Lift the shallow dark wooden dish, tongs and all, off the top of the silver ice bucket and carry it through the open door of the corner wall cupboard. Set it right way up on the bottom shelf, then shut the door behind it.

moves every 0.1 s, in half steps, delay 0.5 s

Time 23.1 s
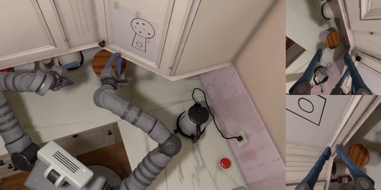C567 R486777416514531594545582466031e545783315 L436784398529577557534436568080e347777374

hold
hold
hold
hold
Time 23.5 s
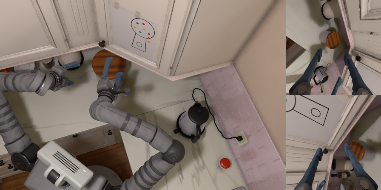C567 R483773402514530594546583467080e547777307 L436784398529577557534436568080e347777374

hold
hold
hold
hold
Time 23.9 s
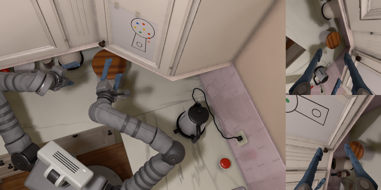C567 R483772400514530594545583466080e547776305 L436784398529577557534436568080e347777374

hold
hold
hold
hold
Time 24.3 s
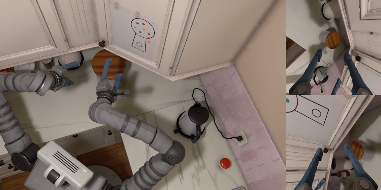C567 R483772400514531594545582466080e547776305 L436784398529577557534436568080e347777374

hold
hold
hold
hold
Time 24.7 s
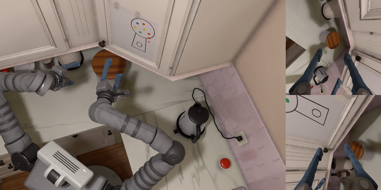C567 R483772400514531594545582466080e547776305 L436784398529577557534436568080e347777374

done
